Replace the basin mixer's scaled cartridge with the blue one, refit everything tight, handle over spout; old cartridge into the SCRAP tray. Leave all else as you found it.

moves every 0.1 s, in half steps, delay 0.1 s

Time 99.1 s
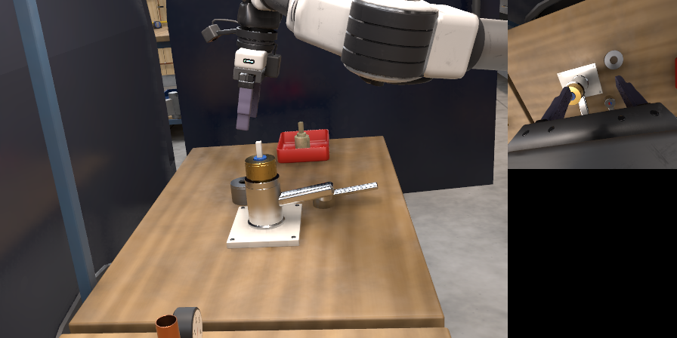C519 R489564499472596504516501599082e532520413

R475556577508494541500e485520543
R480580559508496537500e488532531
R486598535506498528500
R491600515505498522500
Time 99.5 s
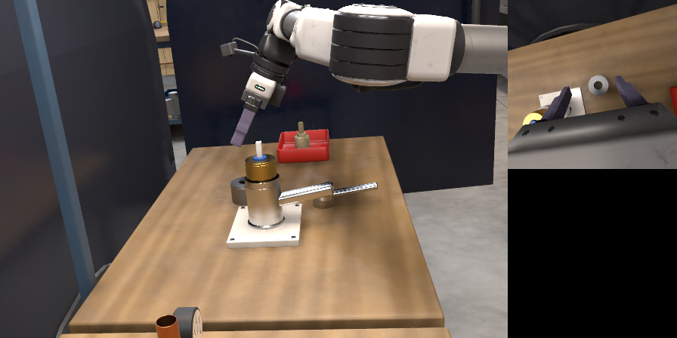C519 R485577512450586507512499599082e530523419

R496582504503498516500
R500556500501500510500
R500528498
R500510498500500502500
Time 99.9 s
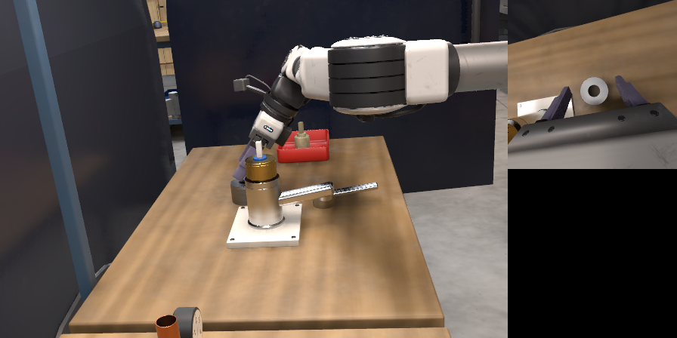C519 R484592513441581508512498599082e529533420

hold
hold
R500526500
R500550500
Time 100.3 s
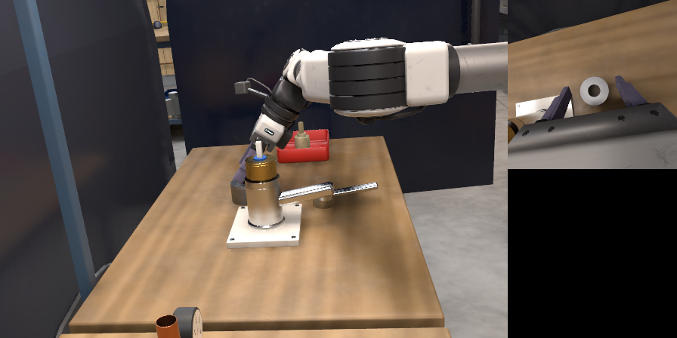C519 R484594513441580508512498599082e529534420

R500550500
R500536500
R500522500
R500514500500500500461
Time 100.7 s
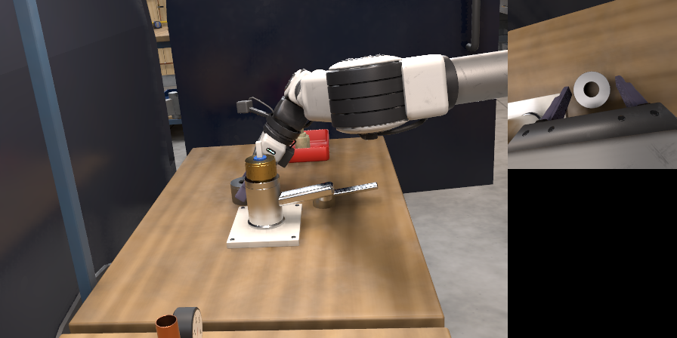C519 R484602513441580508512498599082e529539421

R500508500
hold
hold
hold
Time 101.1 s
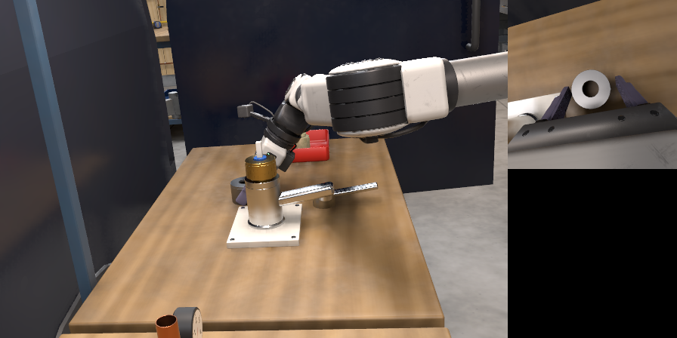C519 R484603513441580508512498599071e529540421

hold
hold
hold
hold
R500470500e498476498
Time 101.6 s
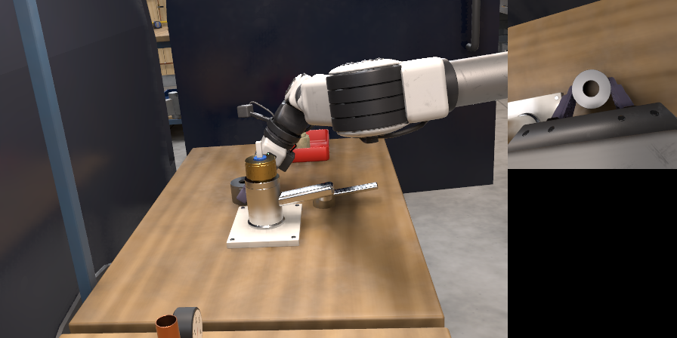C519 R484603513441580508512498599057e529540421

R500436500
R500412500
R502406500
R502396500
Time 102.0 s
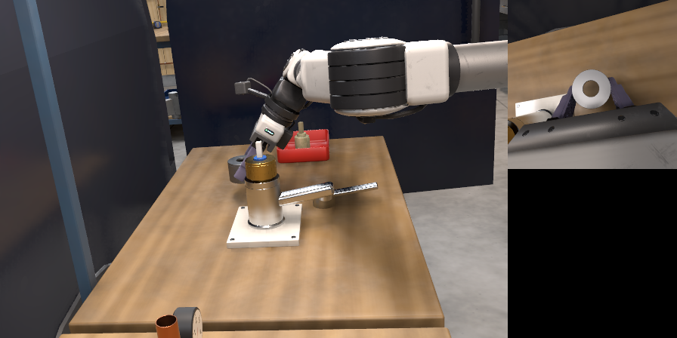C519 R484587513441580508512498599057e529531420

R502392494e509444490
R507396476e513444477
R513408455e521448453
R516430429
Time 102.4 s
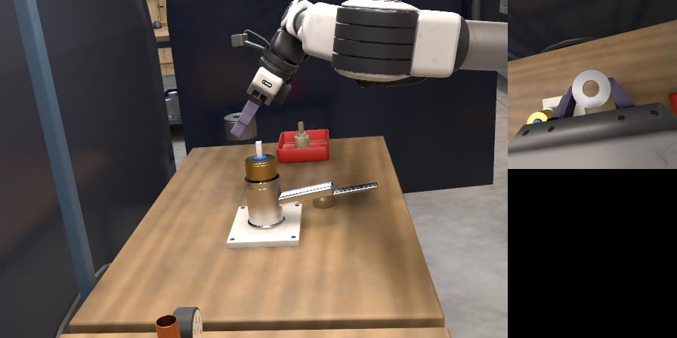C519 R486565508441580508512499599057e532519415

R521454409500500498500
R524472399
R524486397
R521512409e545508415
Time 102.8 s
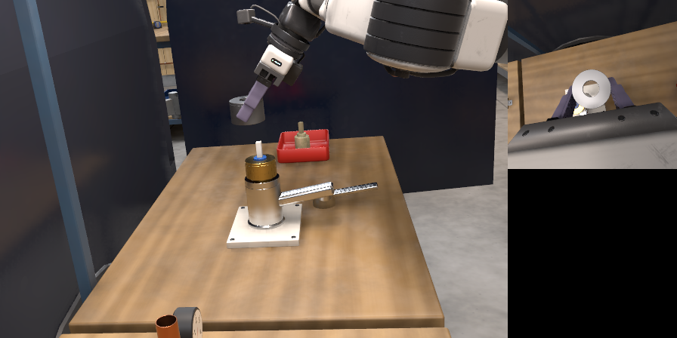C519 R491558487441580508512498599057e540517395

R518534429
R510546459
R503546486
R498538498
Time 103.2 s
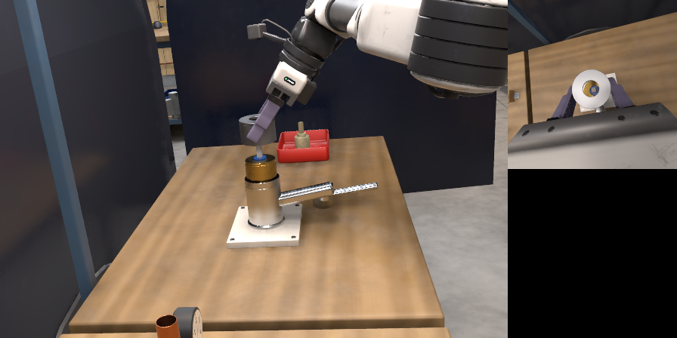C519 R493566478441580508512498599057e545521385

R500526500
R500514500
R500506500
hold
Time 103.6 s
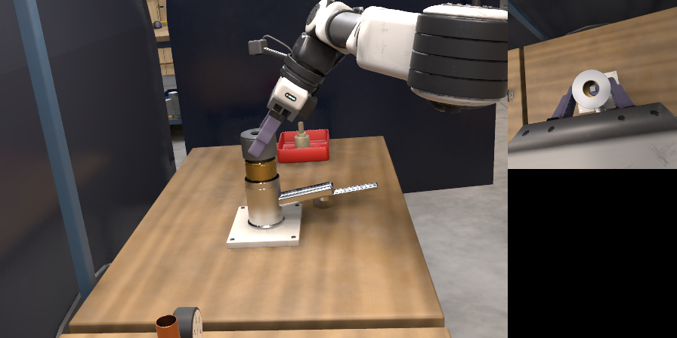C519 R493570478441581508512498599057e545523385

hold
R500500500
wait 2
R500502500
R500506500
R500508500
R500508500
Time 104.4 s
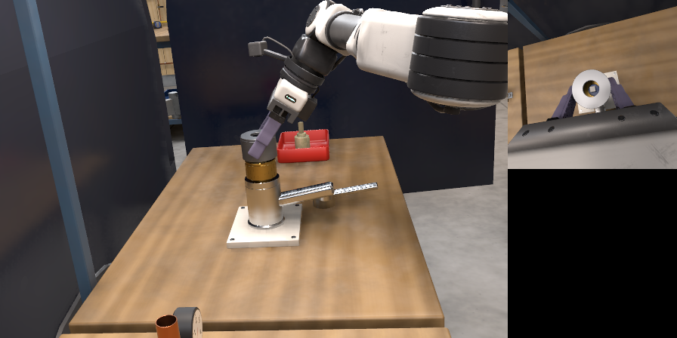C519 R493571478441580508512498599057e545524385

R500510500
R500510500
R500510500
R500510500
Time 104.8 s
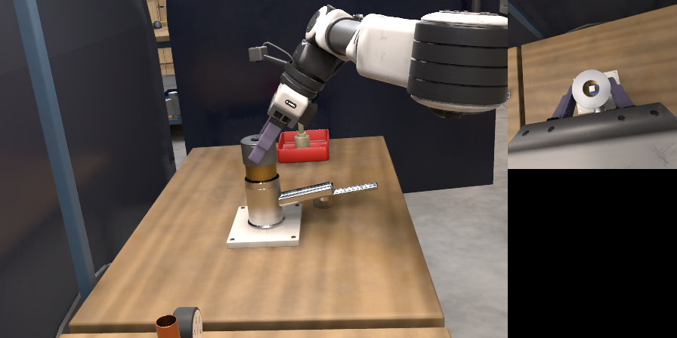C519 R493573478441581508512498599057e545525385

R500510500
R500510500
R500510500
R500510500
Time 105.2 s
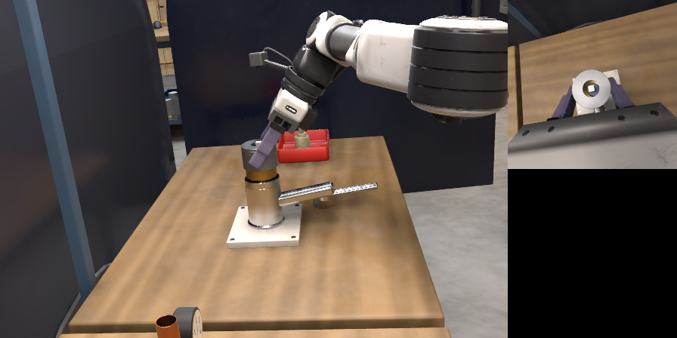C519 R493575478441580508512498599057e545526385

R500510500
R500510500
R500510500
R500510500
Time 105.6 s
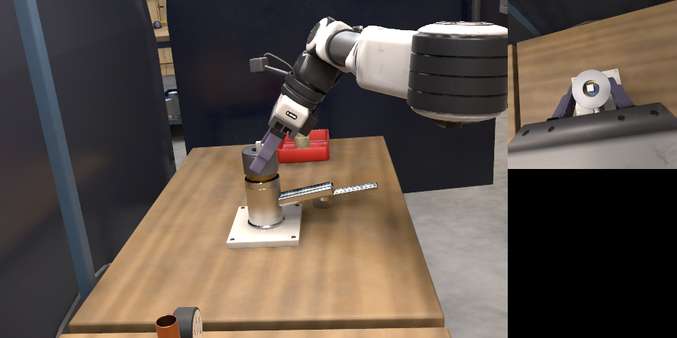C519 R493577478441581508512498599057e544527385

R500510500
R500510498
R500510498
R500510500
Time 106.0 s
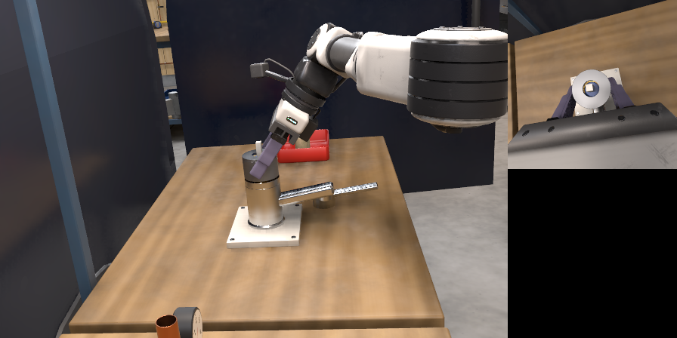C519 R493579478441581508512498599057e544529385

R500512500
R500514500
R500500500500500500500
hold
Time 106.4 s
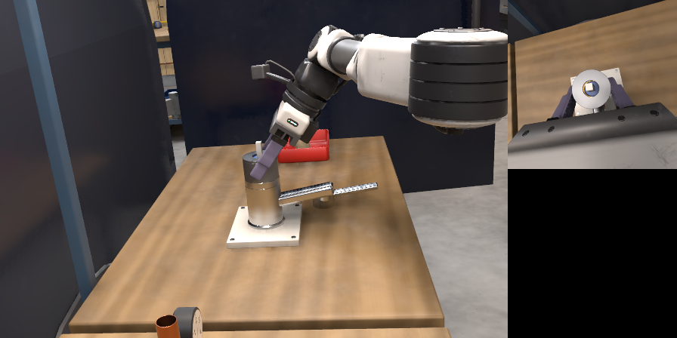C519 R493579478441580508512499599057e544529385

hold
hold
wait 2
R500502500500500498513
hold
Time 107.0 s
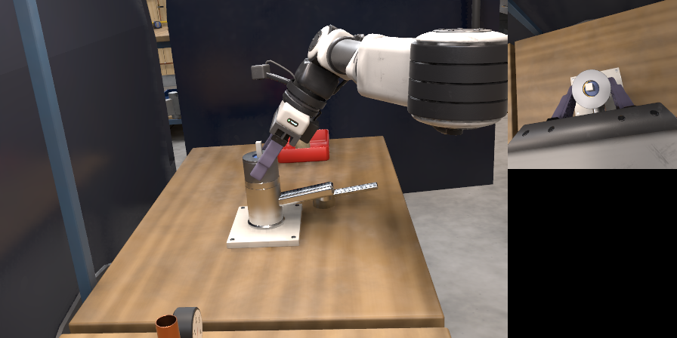C519 R493579478441580508512499599057e544529385

hold
hold
R500488500
R500470500
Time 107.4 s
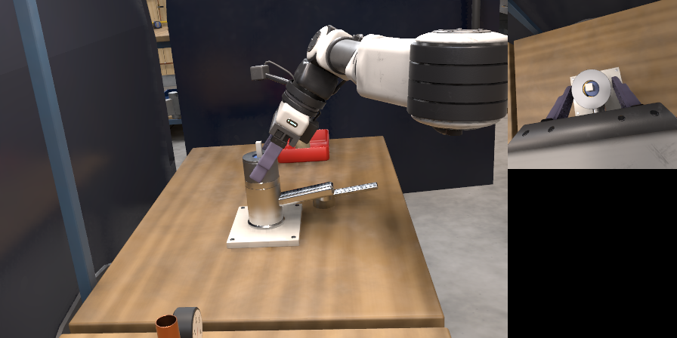C519 R493579478441581508512498599070e544528385

R500452500
R500436500
R513432511
R535436526500502498500
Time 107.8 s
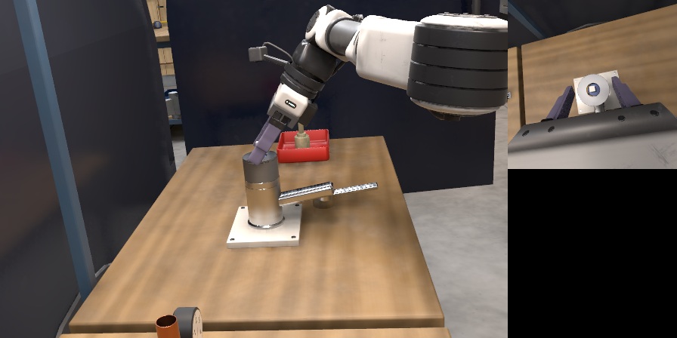C519 R493568478441581508512499599070e545522386

R558456544498502496500
R575488555498502496500e479470545
R583518559498500494500
R581536557498500494500
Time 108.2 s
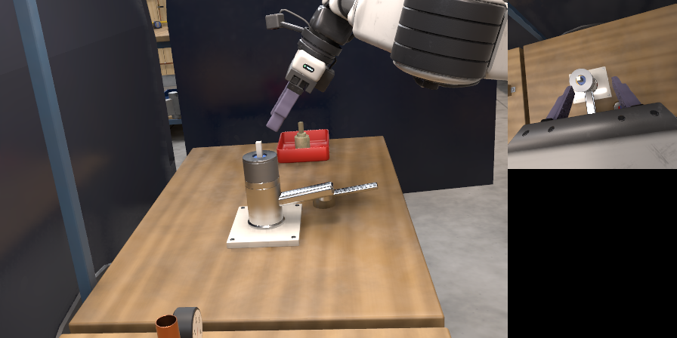C519 R506562487443582508513499599070e541517395

R569556550498502494500
R554578539498502496500
R535592524498500496500
R515598511498500496500
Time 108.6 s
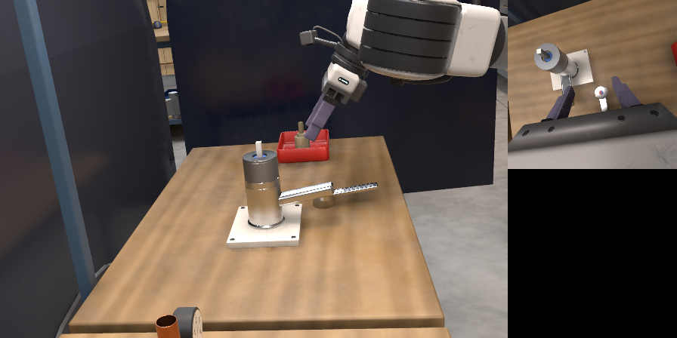C519 R520575497446584508514500599070e535522405

R504588502e491536512
R502568500e494528502
R500542498
R500520500
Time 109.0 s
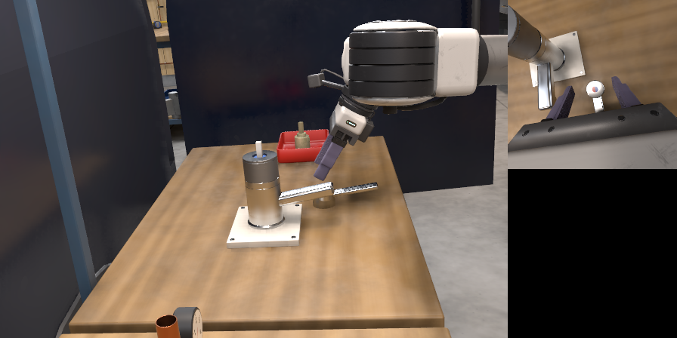C519 R521592498448585507514500599070e533529407

hold
R500500500
hold
hold
R500526500
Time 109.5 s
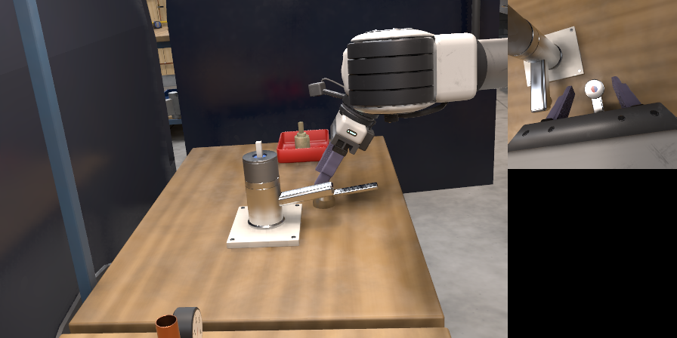C519 R521593498448585507514500599070e533530407

R502548500
R502550500
R500536500
R502522502
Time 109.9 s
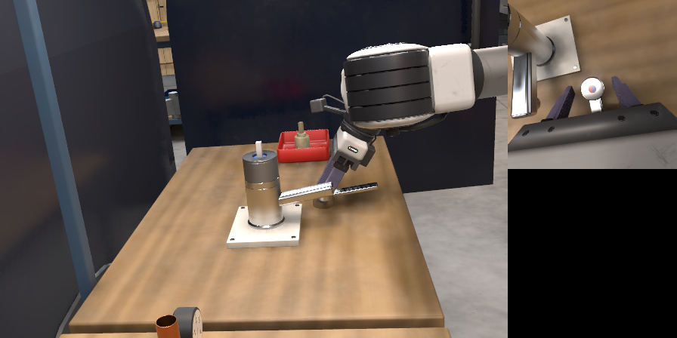C519 R521603498448585507514500599070e532535408

R502512502500500500460
R500508500498500500460
R500506498500500500460
R500502500500500500461
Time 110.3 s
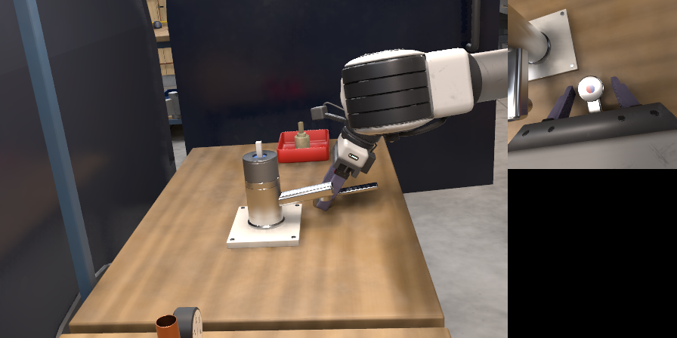C519 R522605498448585507514500599053e532536408

hold
hold
hold
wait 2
R500470500
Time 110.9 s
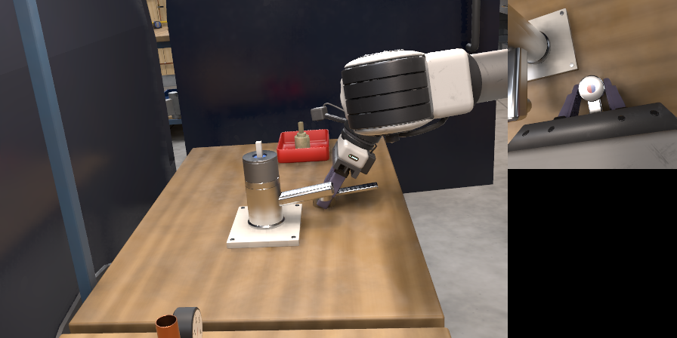C519 R521605498448585507514500599042e532536408

R500440500
R502420500
R502412500
R500404502e508444492
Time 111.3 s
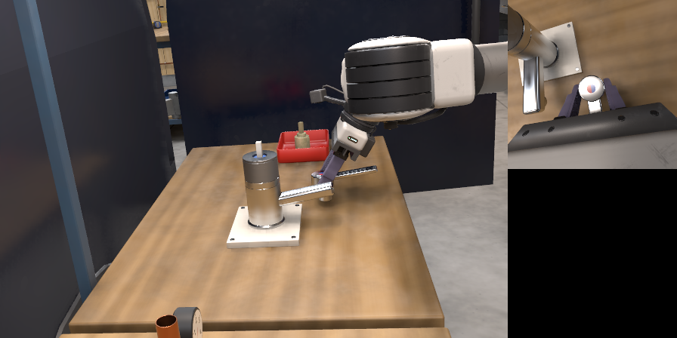C519 R522592498448585507514500599042e533528407

R498400500
R488400491
R475406482502502498500
R454422467
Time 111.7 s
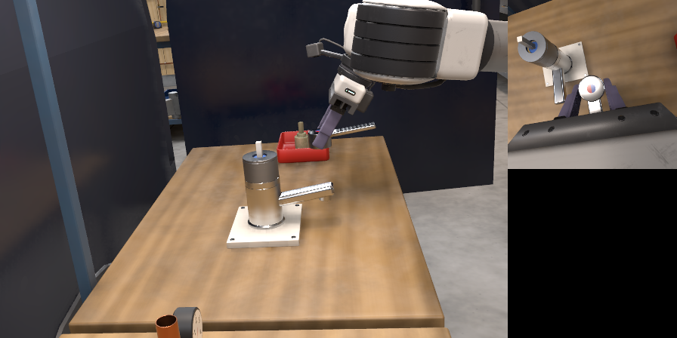C519 R520571497448585507514501599042e536518403

R436440456
R427460448e527494452
R421476443e527500450
R421490443e525508453
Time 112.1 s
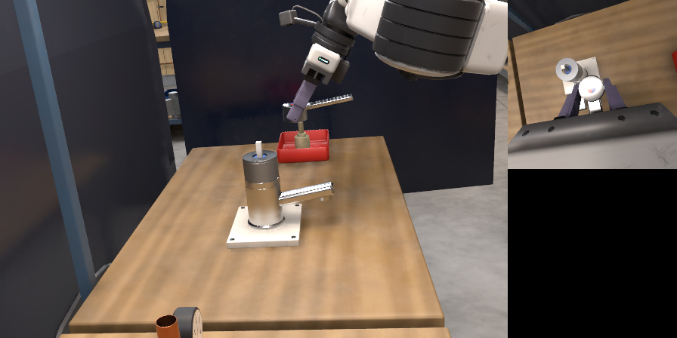C519 R506560487449585507514500599042e542517392

R431502450
R456520467
R481530487
R496524496
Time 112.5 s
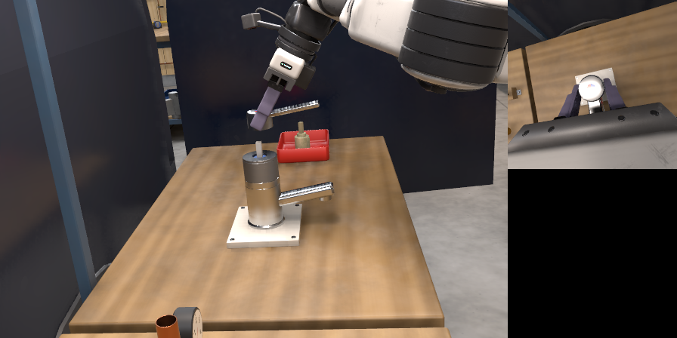C519 R494562478449585508514500599042e544521387

R500510500
hold
hold
hold
R502502500
